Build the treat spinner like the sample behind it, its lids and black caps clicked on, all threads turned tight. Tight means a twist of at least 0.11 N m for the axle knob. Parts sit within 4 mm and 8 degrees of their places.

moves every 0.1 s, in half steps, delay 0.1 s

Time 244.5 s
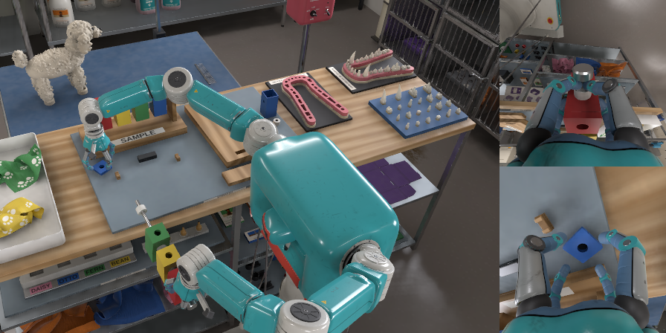C543 R389798564500600501422499563064t500462623i538500623m500539623r461500623e458728583 L478780425485596523477520405036t500510621i510500623m500460622r460500622e538712366

Lt502478485i462508463m509541479r542505477
Lt502478485i462508463m509541479r542505477
Lt502478485i462508463m509541479r542505477
Lt502478485i462508463m509541479r542505477
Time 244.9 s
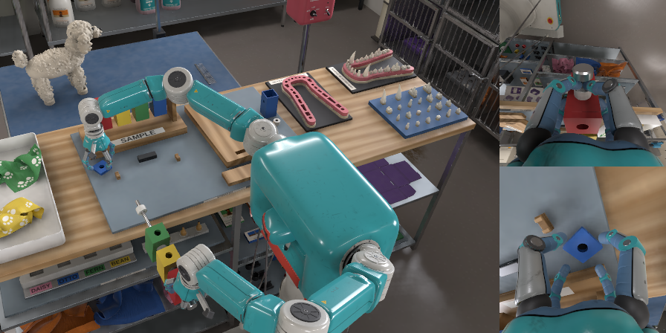C543 R389798564500600501422499563064t500462623i538500623m500539623r461500623e458728583 L478780425485596523477520405036t500510621i510500623m500460622r460500622e538712366

Lt502478485i462508463m509541479r542505477
Lt502478485i462508463m509541479r542505477
Lt502478485i462508463m509541479r542505477
Lt502478485i462508463m509541479r542505477
